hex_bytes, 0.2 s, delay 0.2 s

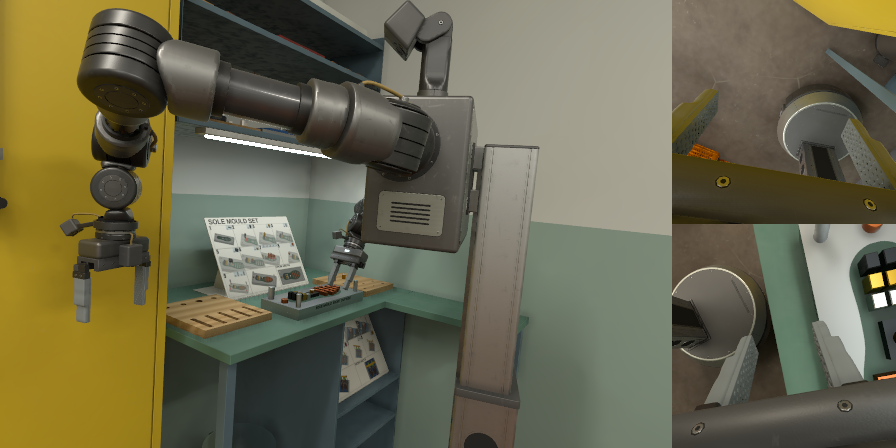R 32 307 1337, -30 86 -40, -81 -1 59, 50. L -374 240 738, 0 100 0, 33 0 94, 110. Base. Camera 409, 1 9 100, 100 -8 0

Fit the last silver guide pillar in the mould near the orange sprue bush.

6B47256FC8008008008C0800800800800800800000800800800
